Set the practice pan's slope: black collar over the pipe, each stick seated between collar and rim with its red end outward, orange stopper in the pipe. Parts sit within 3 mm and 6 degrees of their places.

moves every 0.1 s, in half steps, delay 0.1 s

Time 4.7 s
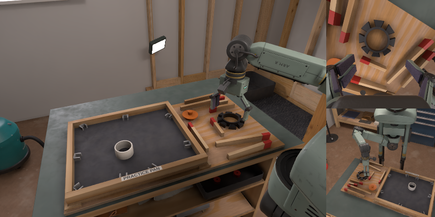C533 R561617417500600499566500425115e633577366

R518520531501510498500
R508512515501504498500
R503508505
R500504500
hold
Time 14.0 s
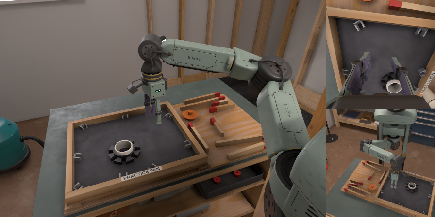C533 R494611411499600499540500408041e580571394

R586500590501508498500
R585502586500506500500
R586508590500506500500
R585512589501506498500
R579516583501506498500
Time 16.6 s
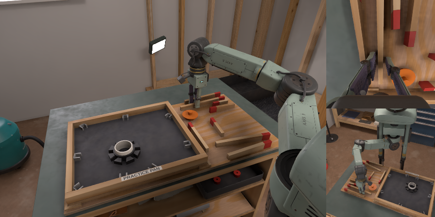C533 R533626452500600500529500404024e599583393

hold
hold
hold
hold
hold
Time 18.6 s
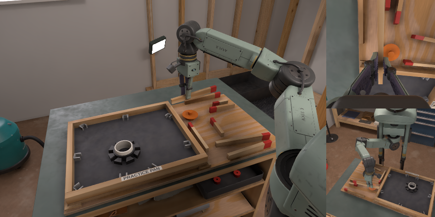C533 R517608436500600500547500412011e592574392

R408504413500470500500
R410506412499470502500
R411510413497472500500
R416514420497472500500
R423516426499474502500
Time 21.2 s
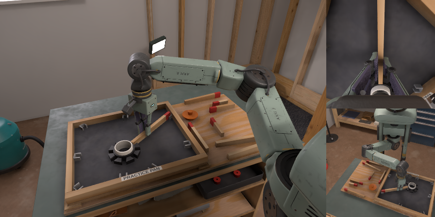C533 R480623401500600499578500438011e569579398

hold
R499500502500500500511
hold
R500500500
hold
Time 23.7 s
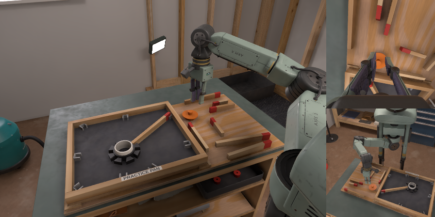C533 R538611439499600500551500414022e607578387

R593510561500518500500
R584514556501516498500
R567514544501512498500
R552512534501510498500
R536510523501508498500e508496494
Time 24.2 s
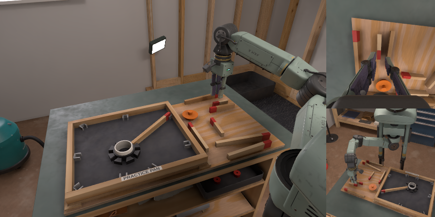C533 R559614452499600499539500408022e613581385

R522506514e505488491
R510502506e502488494
hold
hold
hold
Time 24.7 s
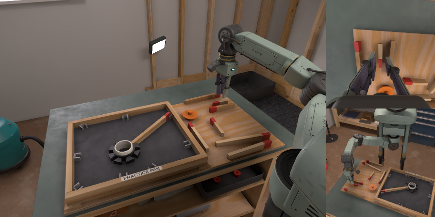C533 R562615454500600500537500407022e614579384

R499510502
R499518502
R500526500500502500500
R500528500
R500526500
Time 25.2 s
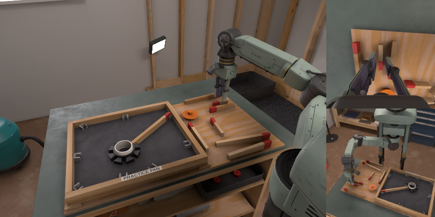C533 R562620454500600500537500407022e615582384

R500522500
R502518501
R500512500
R500506500
hold
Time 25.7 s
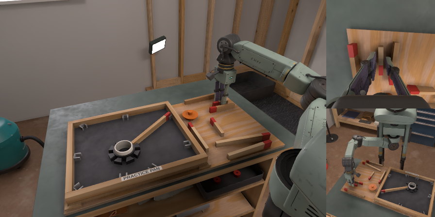C533 R562624454500600500536500407022e616584384

R501500498500500500478
hold
hold
hold
hold
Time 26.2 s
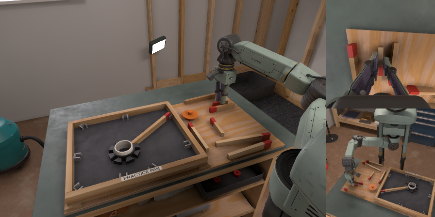C533 R562624454500600500536500407011e616584384

hold
hold
hold
hold
hold
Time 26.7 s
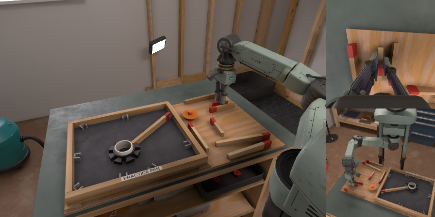C533 R562624454500600500536500407011e616584384

R500486500
R500470500
R498452499
R497442497500498500500
R489440491500496500500
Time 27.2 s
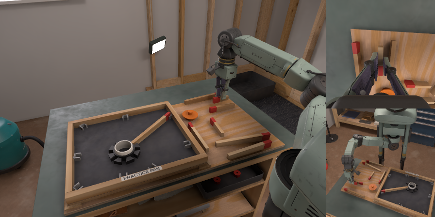C533 R562615454500600500537500407011e614579384

R479446482500492500500
R465464467500486500500
R453482454500480500500
R437494441500476500500
R424498429499472502500
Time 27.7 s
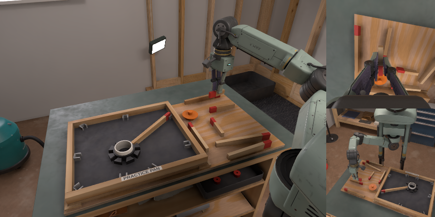C533 R551607444500600501550501413011e612575383

R416502420497468500500
R414502419497466500500
R414500419499466502500
R413500417499468502500
R411500416499466502500
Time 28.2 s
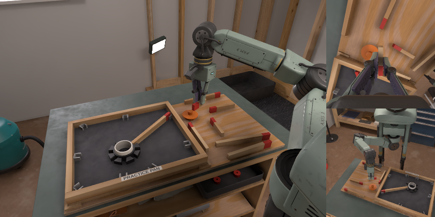C533 R528607422500600500574500432011e607574386

R413500417499466502500
R416500420497468500500
R411500416498466499500
R411500416500466500500
R413500417499466502500
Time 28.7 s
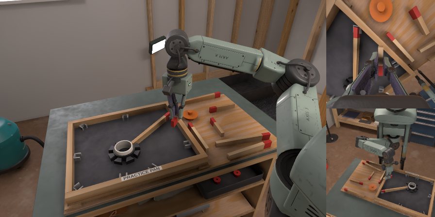C533 R505607400501600500591499459011e591571392

R414500419499466502500e423488513
R413502417499466502500e416486509
R414506419499468502500
R416510420499468502500
R420514424500468500500
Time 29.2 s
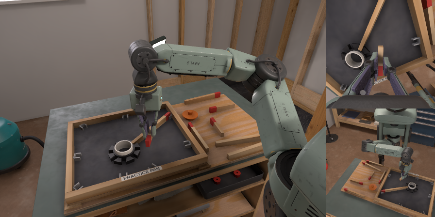C533 R481608377501600499599499489011e567569394

R427516432500472503500
R440516444500478503500
R453516457499482502500
R469512471500488500500
R482508482500492500500
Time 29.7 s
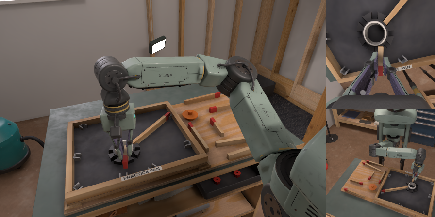C533 R466612364501600500600499509011e550570393

R491504492
hold
R500500500499500502500
hold
hold
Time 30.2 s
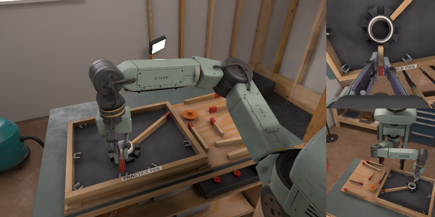C533 R465613362500600499599500511011e549570393

R500504500
R500510500
R500514500
R500518500
R500518500
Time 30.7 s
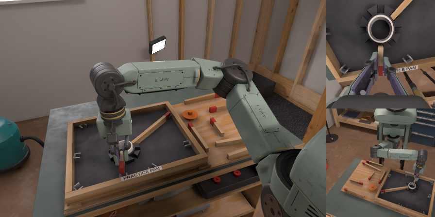C533 R465616362500600499599500511011e549571394

R500516500
R500516500
R500514500
R500514500
R500512500
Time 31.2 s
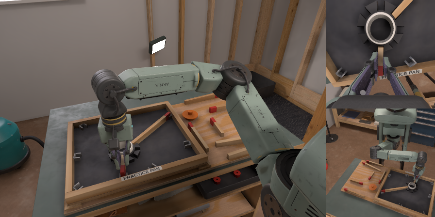C533 R465620362500600499599500511011e549573395

R500510500
R500506500
R500504500
hold
hold
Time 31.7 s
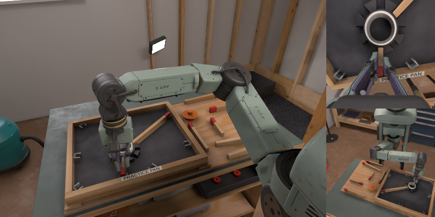C533 R465621362500600499599500511011e549574395

hold
R500500500500500500511
hold
hold
hold
hold
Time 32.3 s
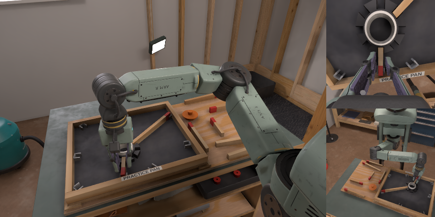C533 R465621362500600499599500511022e549574395

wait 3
R500488500
R501474498
R504462501
R509456505500500500503
R521462513500498500500
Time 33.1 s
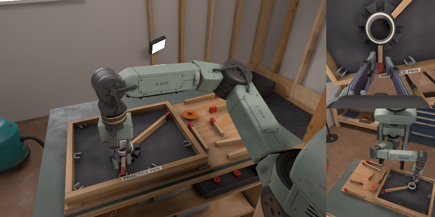C533 R466615363500600499599500511022e550571394

R536474523
R552486531500498500500
R568496540500496500500
R583500550
R594500557500496497500e598516505
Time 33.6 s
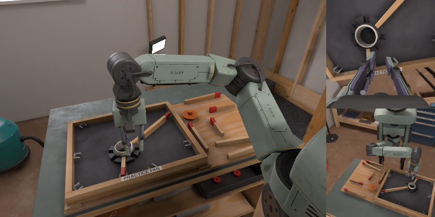C533 R479610370499600500599501513025e566573396

R597500556500494497500
R598500558e603522494
R600500559500496500500e610502476
R600500559500494500500e608500469
R598500558500494497500e599498464
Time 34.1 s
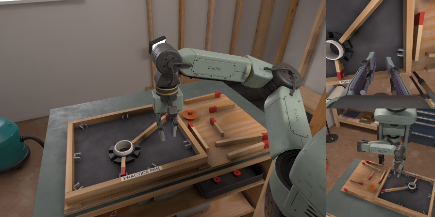C533 R506610386499600500598501517025e595576392

R597504559500496497500e592498458
R597508559501496498500e589500452
R598512558500496500500e584500448
R593516554498496499500e570508455
R583518550501496498500e558506457
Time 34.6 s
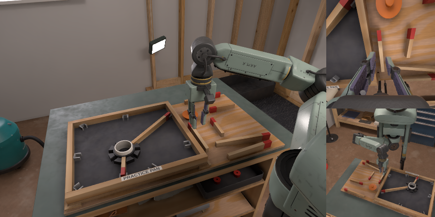C533 R532612402499600499598501522025e619577379

R567518542501496498500e542492460
R552516531e530496471
R536512520501498498500
R521510513
R510504506
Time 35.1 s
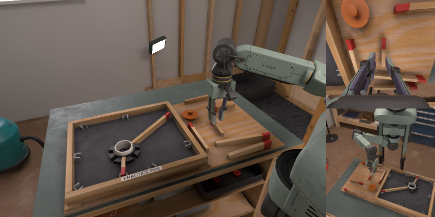C533 R547617410500600500597500525025e627578373

hold
R500500500
hold
R500502500
R499508502
R499518502
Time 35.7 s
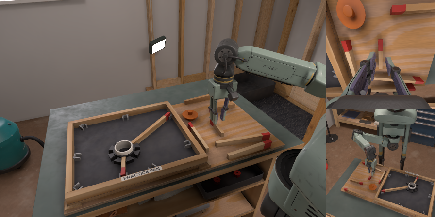C533 R548618411500600500597500525025e627578373

R499526502
R500530500
R498528499
R500522500
R500516500
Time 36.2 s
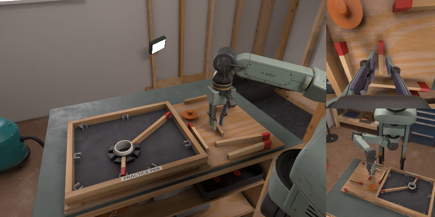C533 R548625411500600500597500524025e628582373

R501512498
hold
R500502500
R499500502500500500475
hold
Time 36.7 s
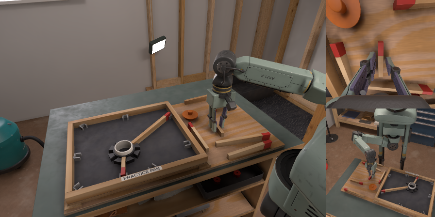C533 R548626411500600500597500524024e628583373

hold
hold
hold
hold
hold
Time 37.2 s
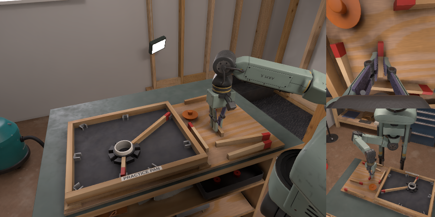C533 R548626411500600500597500524011e628583373

hold
hold
hold
R500486500
R500470500
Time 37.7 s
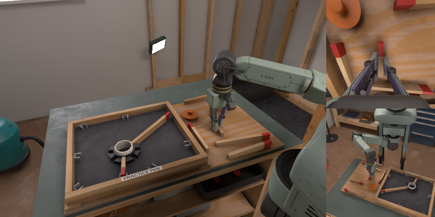C533 R548625411500600500597500524011e628582373

R500452500
R498442499500502500500
R492438493500508500500
R485448490500516500500
R475464484500526500500e481460497
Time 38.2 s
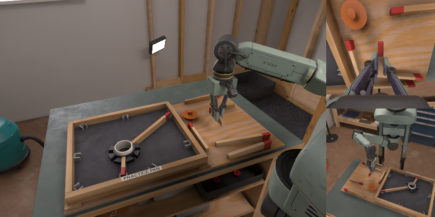C533 R546611410500600500598500519011e625575373

R466482479500536500500e480460496
R455494472500546500500e476464500
R448500466500556500500e473486516
R443500462499562502500e466488521
R440500462499564502500e464492524
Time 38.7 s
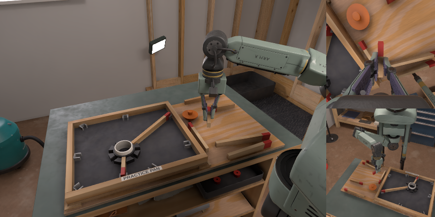C533 R534609402500600500597500474011e618567375

R439500461500564500500e458498530
R439500461500564500500e457500532
R439500461500564500500e454502532
R439500461500564503500e453504531
R440502462500564503500e448500527
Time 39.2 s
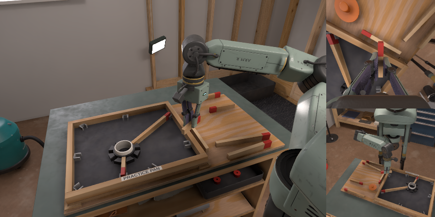C533 R517609391500600500565500424011e605567383

R440500462500566500500e445500527
R442500460500566500500e440502527
R439500461500566500500e438500523
R439500461499566502500e436502522
R439502461499564502500e435506521
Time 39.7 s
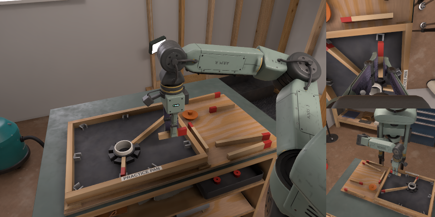C533 R502609382500600500516500401011e592566389

R439506461502564501500e433504519
R439510461502566501500e430508517
R443514462500562500500e438498508
R451518468500554500500e446500504
R460516473502544501500e454508508
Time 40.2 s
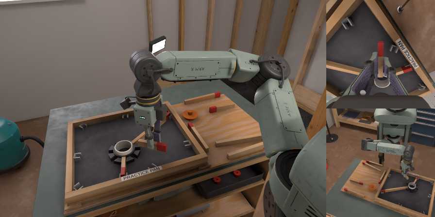C533 R485612371501600500455501411011e571567393

R469514478500536503500e466508505
R478512486499524502500e476506503
R487508491500514500500e482512506
hold
R498500499500502500500
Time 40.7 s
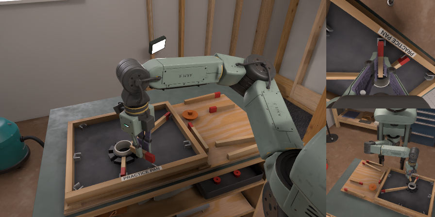C533 R480615367500600500438500422011e564569395

hold
R500500500
R500502500
R501506498
R500510497
R498514499
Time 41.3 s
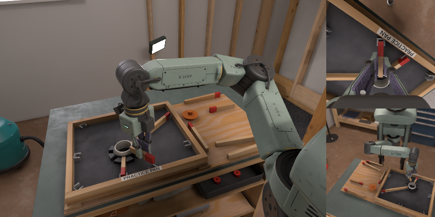C533 R480616367500600500438500422011e564570395

R500516500
R500518500
R500518500
R500516500
R500514500
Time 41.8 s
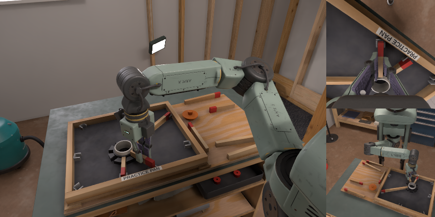C533 R480620367500600500438500422011e564571396

R500512500
R500512500
R500510500
R500508500
hold
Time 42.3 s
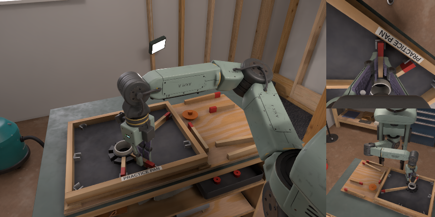C533 R480623367500600500438500422011e564573396

hold
hold
R500500500500500500511
hold
hold
hold
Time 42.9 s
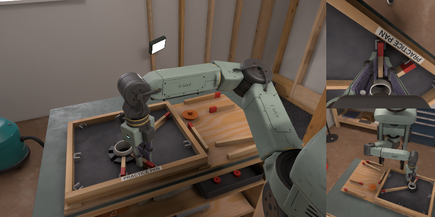C533 R480623367500600500438500422017e564573396

hold
hold
R500488500
R500474500
R502458501
R505450504500502500496
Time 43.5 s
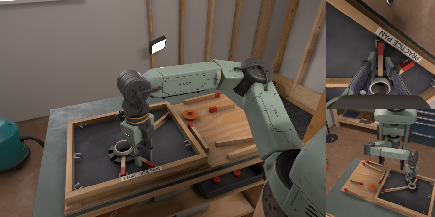C533 R480620367500600500438500422022e565570395

R516456512500506500500
R530466520500510500500
R546482532500516500500
R560496541500522500500
R576502552500528500500
